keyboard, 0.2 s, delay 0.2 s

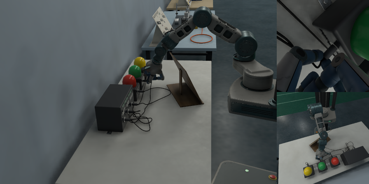R 17 784 1761, -32 88 34, 12 -32 94, 0, tips 0 -11 157, -24 0 99, 0 8 152, -21 0 125. Base. Camera 833, -3 44 90, 100 6 0

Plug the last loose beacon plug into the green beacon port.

> d7 f3
